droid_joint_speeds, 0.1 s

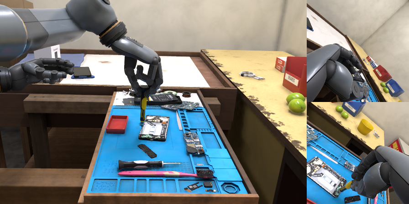R joints 71 49 -68 93 44 -82 87, 700 -142 134, 6 0 -100, 91 -41 5, 4, tips 17 35 123, 24 55 125, 6 56 124, -14 43 56. L joints 121 13 -128 114 -143 100 61, 540 25 150, 89 -45 -6, -46 -89 -5, 42, tips 17 -17 124, 26 -76 124, 6 -75 124, -13 -41 66. Torso joints 501. Camera 451 -746 353, 39 85 -36, 91 -40 3

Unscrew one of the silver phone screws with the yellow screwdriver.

[0.17, -0.82, 0.11, -0.95, 0.06, -1.23, 1.40, 1.00, 0.000, 0.000, 0.000, 0.000, 0.000, 0.000, 0.000, 0.000, 0.000, 0.000, 0.000, 0.000, 0.00, 0.00, 0.00, 0.00, 0.00, 0.00, 0.00, 0.56, 0.000, 0.000, 0.000, 0.000, 0.000, 0.000, 0.000, 0.000, 0.000, 0.000, 0.000, 0.000, 0.000]
